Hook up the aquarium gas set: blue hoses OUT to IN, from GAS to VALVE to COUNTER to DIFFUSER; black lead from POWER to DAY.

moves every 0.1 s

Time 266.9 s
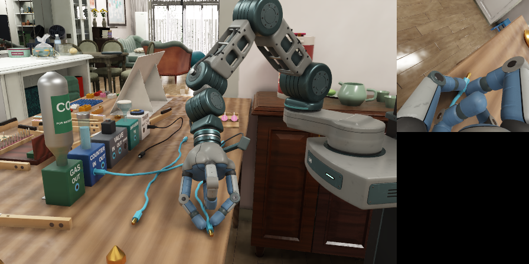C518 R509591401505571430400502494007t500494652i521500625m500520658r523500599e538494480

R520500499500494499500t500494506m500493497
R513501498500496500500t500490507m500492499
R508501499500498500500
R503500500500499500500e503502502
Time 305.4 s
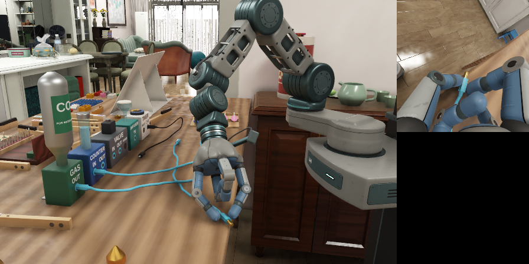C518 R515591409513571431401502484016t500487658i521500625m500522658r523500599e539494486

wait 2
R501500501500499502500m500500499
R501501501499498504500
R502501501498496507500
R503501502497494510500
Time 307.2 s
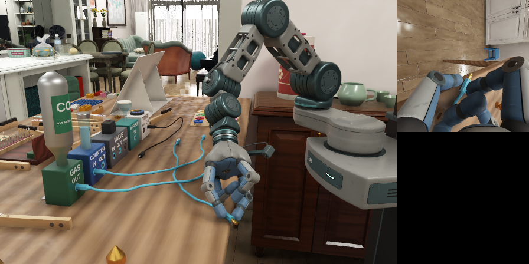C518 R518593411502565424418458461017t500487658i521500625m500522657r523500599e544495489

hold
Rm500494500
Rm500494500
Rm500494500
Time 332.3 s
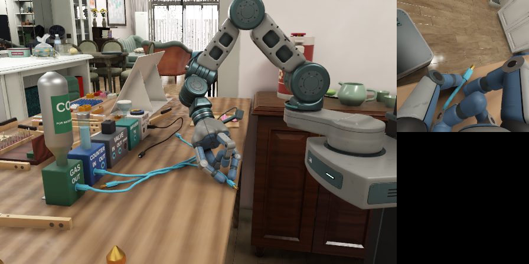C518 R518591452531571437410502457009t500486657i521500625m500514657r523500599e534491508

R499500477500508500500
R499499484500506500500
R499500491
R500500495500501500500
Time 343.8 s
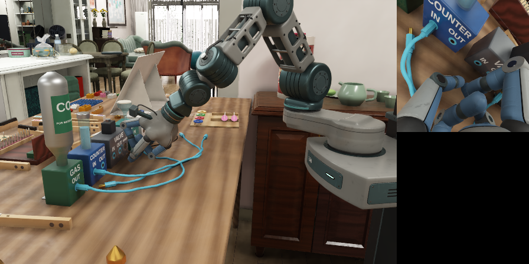C518 R457586474436575517527500596000t500490657i521500625m500509657r523500599e544487482

hold
Rt500491500m500506500
Rm500506500
Rm500506500
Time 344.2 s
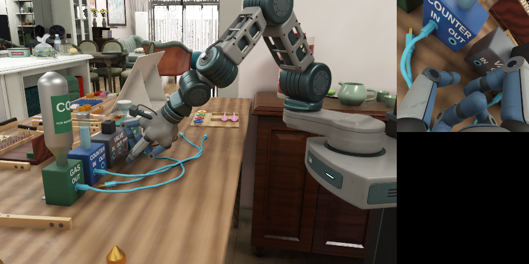C518 R457586474436575517527500596017t500480657i521500625m500516657r523500599e544487482

Rm500507500
hold
hold
hold
R501499502500501500500
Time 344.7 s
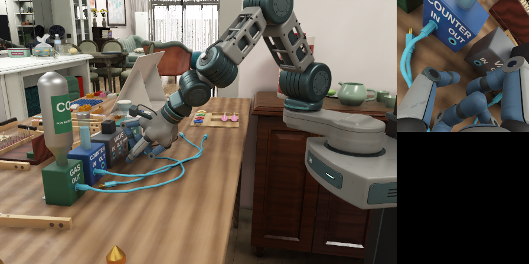C518 R457586474436575517527500596023t500480657i521500625m500522657r523500599e544487482

R502497503500502500500
R505494508500505500500
R509491512501508501500
R511490517501511501500
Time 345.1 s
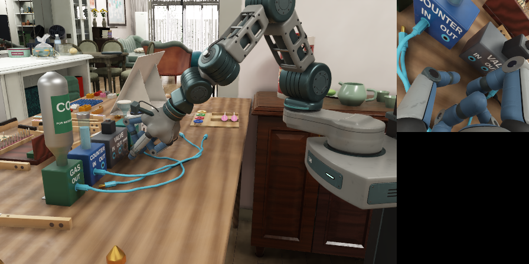C518 R459583477437575522533500594023t500480657i521500625m500522657r523500599e546486483

R511490521501514501500
R509493525501517502500
R508497525502517502500
R506499521502515501500
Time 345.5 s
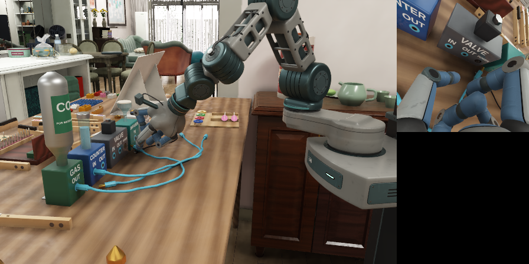C518 R463580487442573536553500585023t500480657i521500625m500522657r523500599e547485482

R504500517501512501500
R503500511501508501500
R502500506501505501500
R500500502
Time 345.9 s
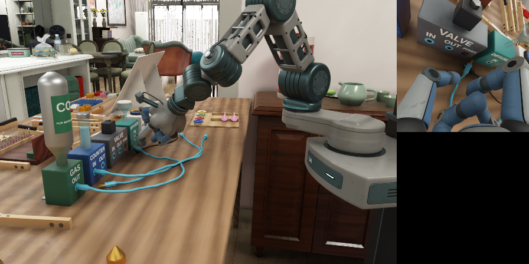C518 R465580493446572544564500577023t500480657i521500625m500522657r523500599e545486481

hold
hold
hold
R499502501501498500500
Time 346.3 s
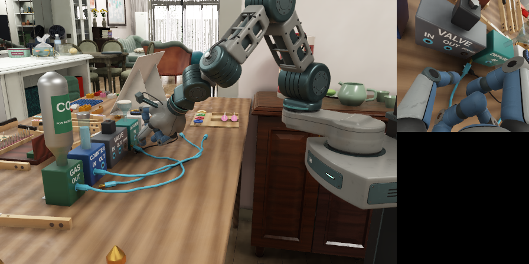C518 R464580493446571545564500577023t500480657i521500625m500522657r523500599e545486481

R498505504501496501500
R495510509502493503500
R493514513503490505500
R493516512503490505500
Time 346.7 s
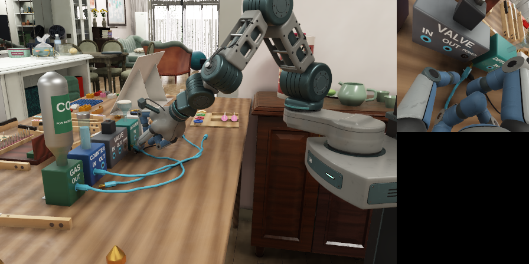C518 R462585497438567541555500584023t500480657i521500625m500522657r523500599e544488482

R494515510503492504500
R494513507502495502500
R496511504
R498507501
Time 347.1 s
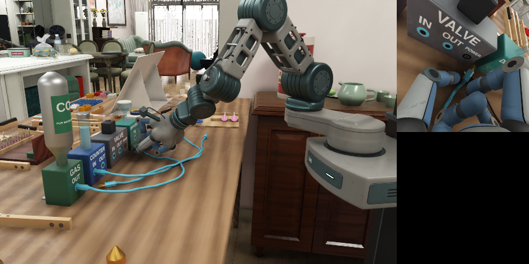C518 R460590499434564539550499587023t500480657i521500625m500522657r523500599e541491483

R499504500
hold
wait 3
R499501500
hold
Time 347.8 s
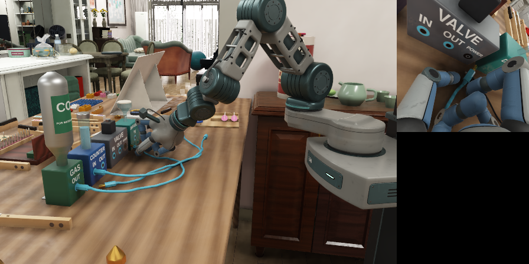C518 R459591499434564539550499587023t500480657i521500625m500522657r523500599e540492482

hold
hold
Rt500508501m500494500
hold
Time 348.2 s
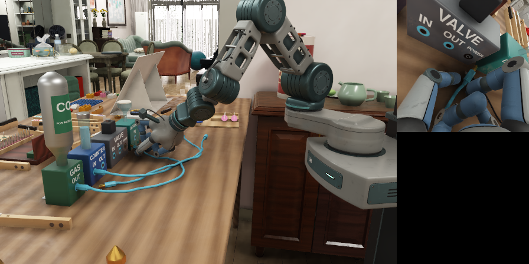C518 R459591499434564539550499587017t500484658i521500625m500519657r523500599e540492482

Rt500509500m500494500
Rm500494500
Rm500494500
Rm500494500
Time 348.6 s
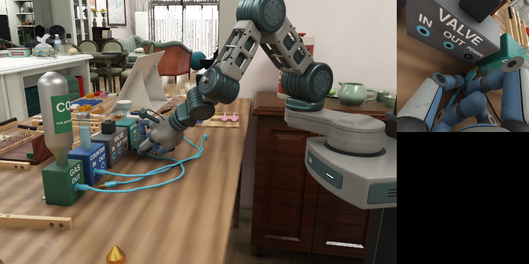C518 R459591499434564539550499587005t500489658i521500625m500514658r523500599e540492482

Rm500494500
Rt500503499m500494500
Rt500505498m500493499
Rt500507496m500491497
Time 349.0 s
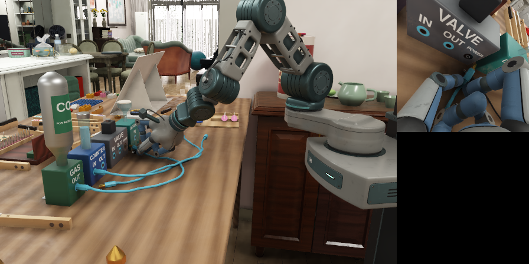C518 R459591499434564539550499587004t500488659i521500625m500511659r523500599e540492482

Rt500510494m500491495
Rt500512493m500494496
Rt500514491m500497497
hold
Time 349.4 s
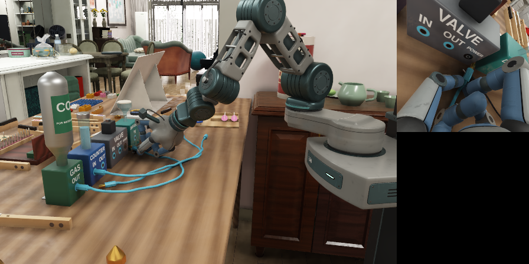C518 R459591499434564539550499587003t500491657i521500625m500513659r523500599e540492482

hold
hold
hold
hold
